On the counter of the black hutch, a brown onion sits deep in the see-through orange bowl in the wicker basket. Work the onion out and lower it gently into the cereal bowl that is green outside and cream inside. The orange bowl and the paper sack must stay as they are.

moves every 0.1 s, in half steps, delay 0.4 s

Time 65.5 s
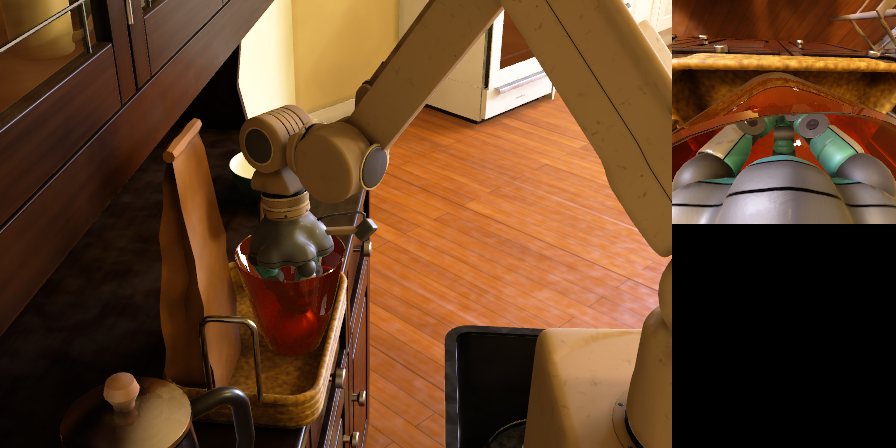C528 R482649480507599485442492419000t500491618i509505619m491505620e537528443

Rt500493503i501500500m494504503
Rt500469510i526515509m470518509
Rt500444508i551529505m453527506
Rt500435500i557533499m446531500
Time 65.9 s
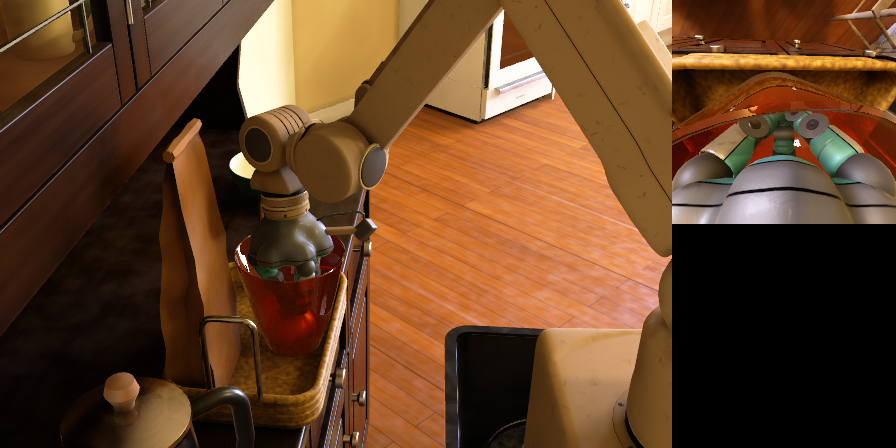C528 R482649480507599485442492419000t500492618i509505619m491505619e537528443

Rm461523495
R502504501t500462491i541524491m467519493
Rt500459489i547527489m463522491
Rt500456487i552530485m458524488
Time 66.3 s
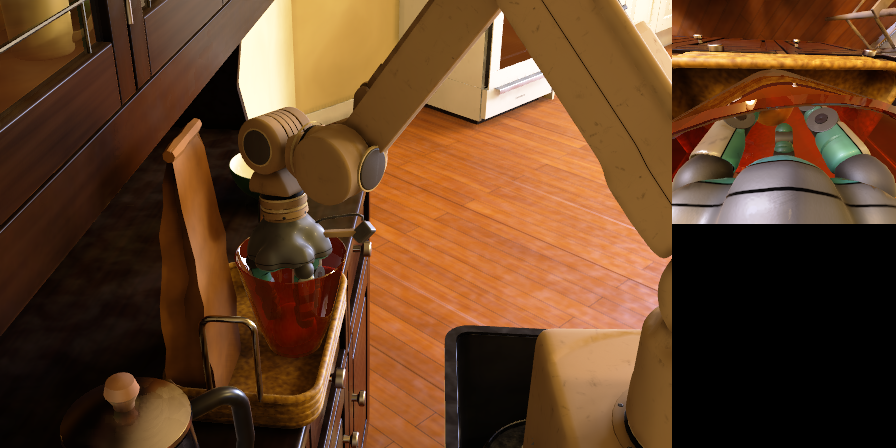C528 R481650479507599485442491419057t500457628i530517627m467519628e536529443

Rt500452484i556533481m454526485
Rt500448480i561535476m450529481
R501508503t500445477i564537471m447531477
Rt500441473i565537470
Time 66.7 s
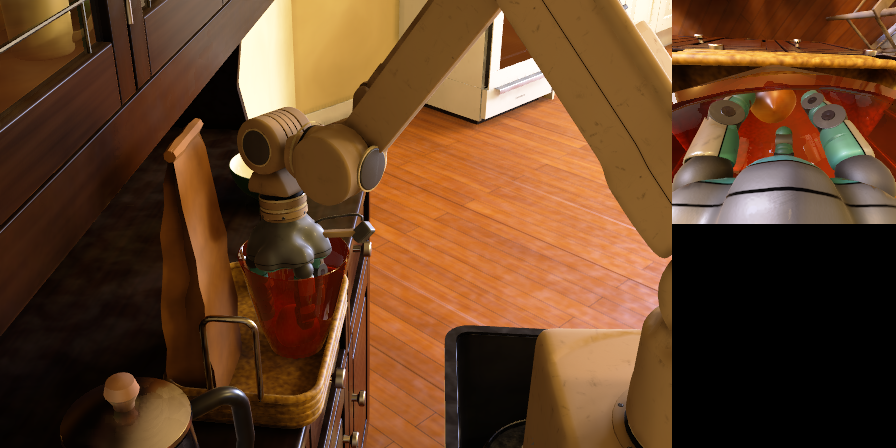C528 R481650479507599486442492419057t500455627i528516627m467519628e537528442

Rt500439471m447530478
Rt500438469i565538469m448530478
Rm449530478
Rt500438468m449529479
Rt500437467i566538468m449529479
Rm450529480
Rt500436466i566538467m450529480
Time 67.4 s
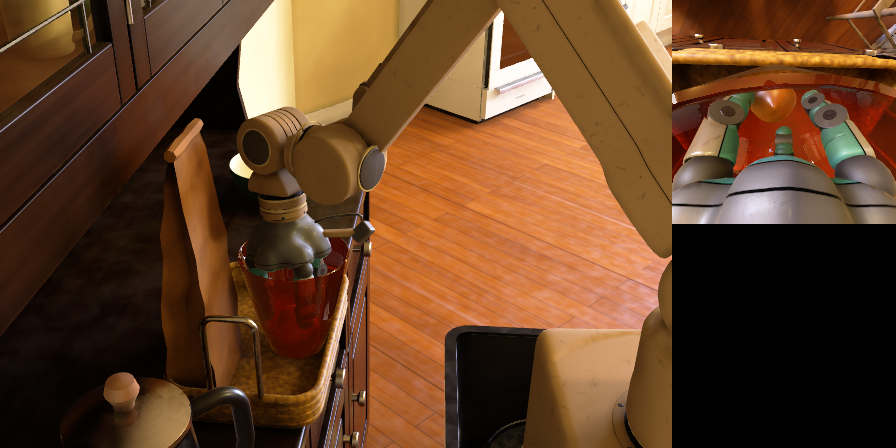C528 R481650479507599485442492419057t500454628i529516627m467519628e537528442

Rt500436465m451528480
Ri567539466
Rt500435464m451528481
Rt500435463i567539465
Rt500435462
Rt500434462i568539464m436537481
Rt500434461
Rt500434460i568539463m440535481
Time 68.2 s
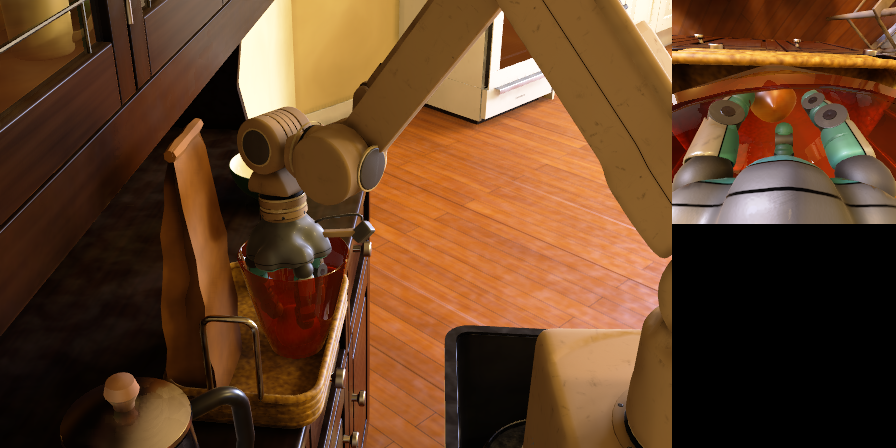C528 R481650479507599485442492419049t500454628i528516627m478513623e537528442

Ri569540462m438536476
Rm441534476
Rm442534473
Rt500434460i569540461m442533472
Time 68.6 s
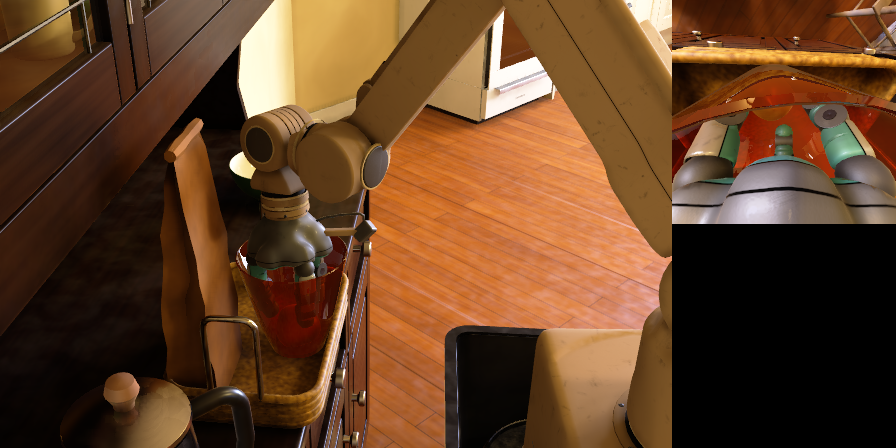C528 R481649479504599485443490418055t500454628i528516627m470517626e538527442

Ri569540460m442533470
hold
Rm442533469
hold
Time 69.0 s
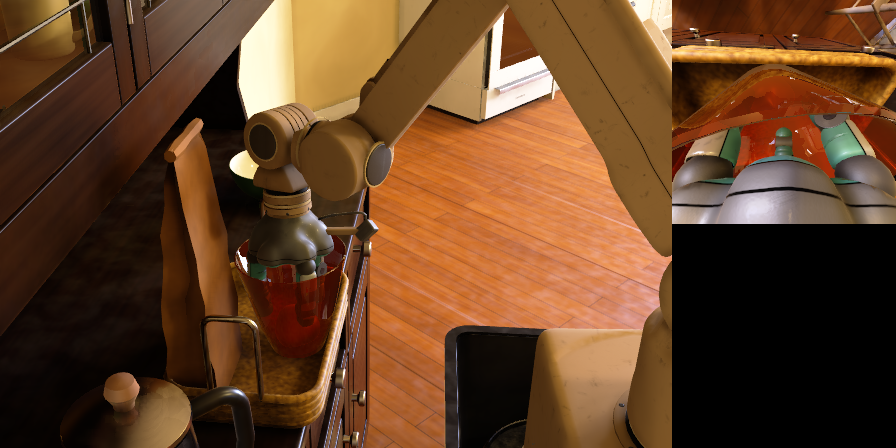C528 R481648479503599484443489419059t500454628i529517627m465520627e538527442

Rm442534468
Rt500434461
Rt500434461m441534467
Rt500434461
Rm441534466
hold
Rm440535465
hold
Rt500434462m440535464
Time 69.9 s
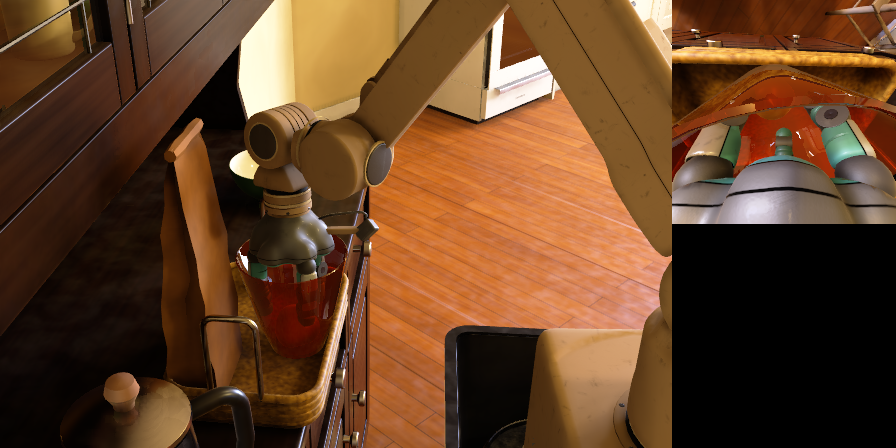C528 R482648479504599485443489419059t500454628i529517627m465520628e538527442

hold
Rm439535463
hold
Rt500434462m439535462
hold
Rm439535461
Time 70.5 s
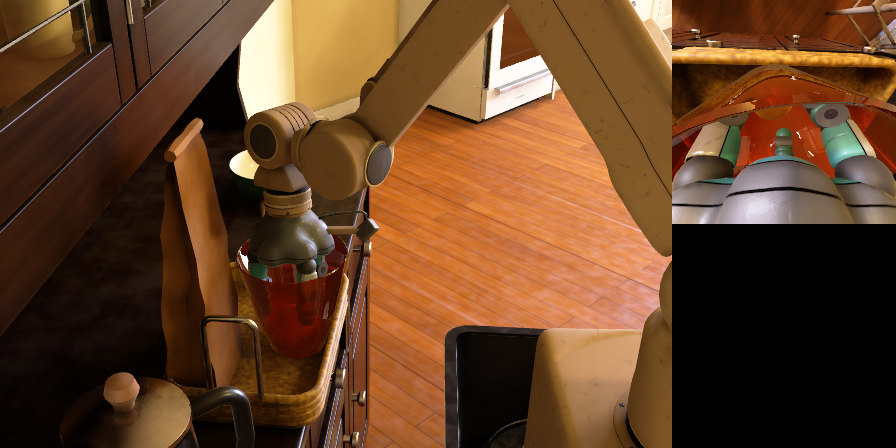C528 R482648479504599485443490419060t500455628i529517627m464521628e538527442

hold
Rm439535460
hold
Rm438536460
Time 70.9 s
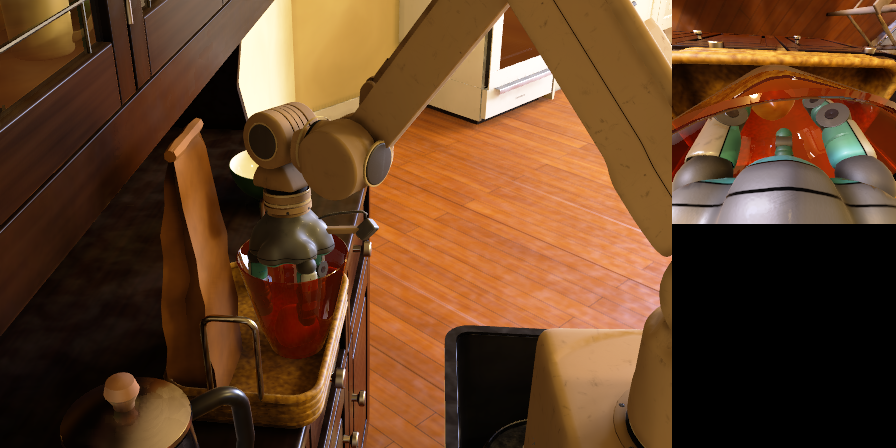C528 R482648479504599485443490419060t500455628i530517627m464521628e538527442

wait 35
Rt500434461
hold
hold
hold
hold
hold
hold
hold
hold
hold
hold
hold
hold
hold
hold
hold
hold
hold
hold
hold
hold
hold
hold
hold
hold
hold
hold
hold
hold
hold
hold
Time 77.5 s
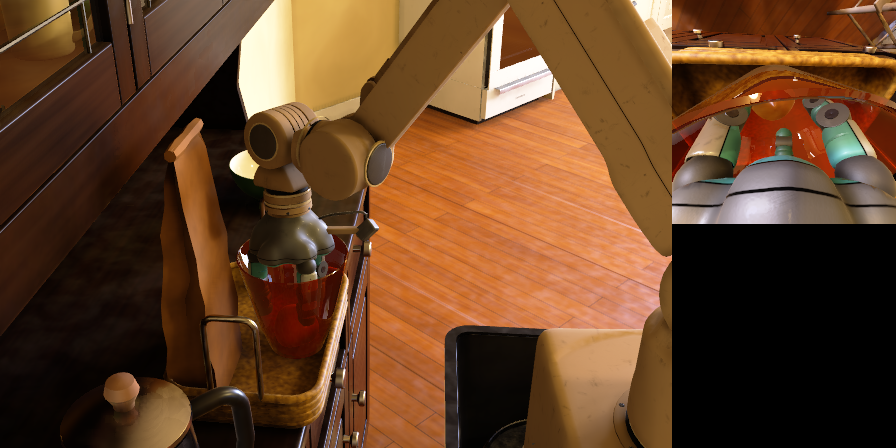C528 R482648480504599485442490419060t500455628i530517627m464521628e538527442

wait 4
R498518499
R498516499
hold
hold
Rt500439470i563536470m444532470
R500514500t500485499i521512501m486508500
R498512499t500517499i489494498m518490497
R497506501t500535491i483490495m523487494
R498496499t500536490m523487493
R500484500503498497500t500525491i486492494
R501482503507494498500t500507497m508495497
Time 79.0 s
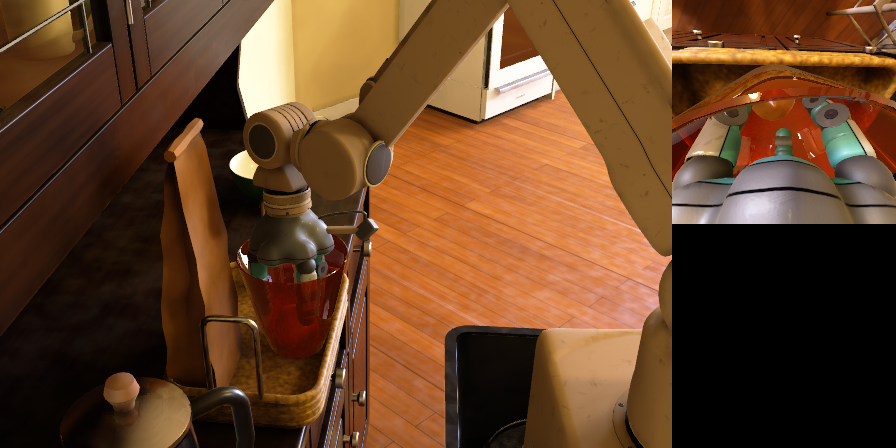C528 R482649480505599485442490419059t500456628i530517627m465520628e538527442

R499478508513490498500
R499474510517486500500m498501501
R500474511523482500500
R500478513525482500500
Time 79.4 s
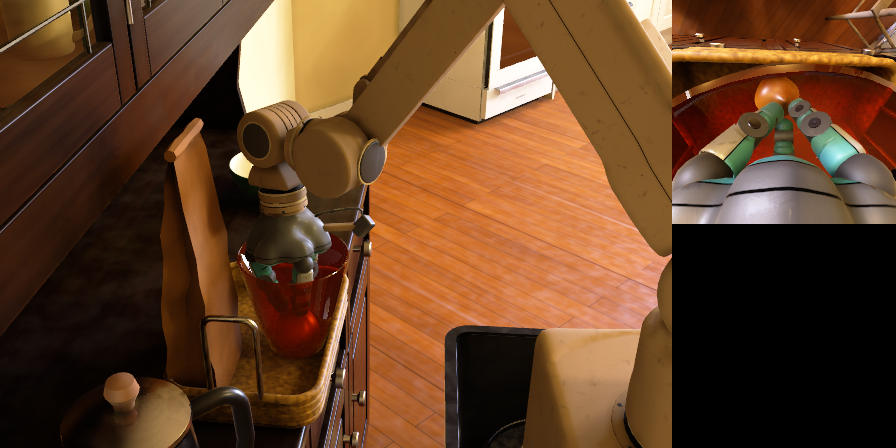C528 R481647480507599487444493418006t500490619i512507621m486508622e538527441

R500482513523482500500t500503498m503498498
R500486511521484501500t500501499i503502502m501500500
R499490508517488500500t500503499i501500501m503498499
R499494504511492500500t500502499
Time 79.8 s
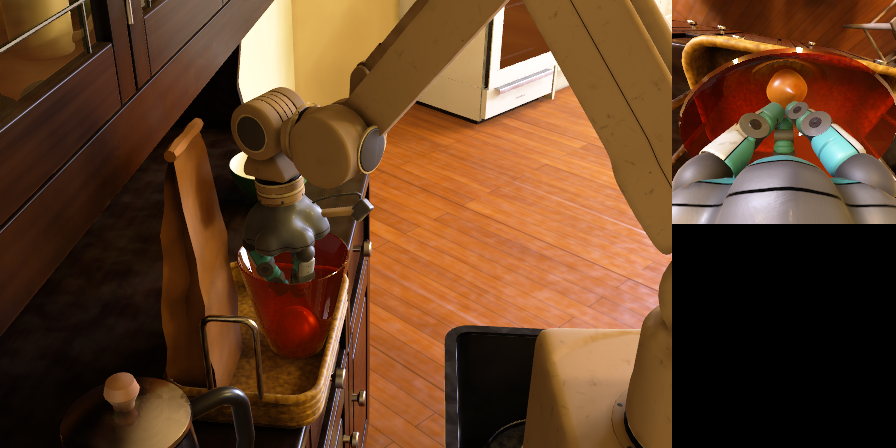C528 R481642482508600503453506412007t500489620i511506620m485508622e541523436

R499496502i498499499
R501498503502498501500
hold
Rt500499501i502501501m498501501
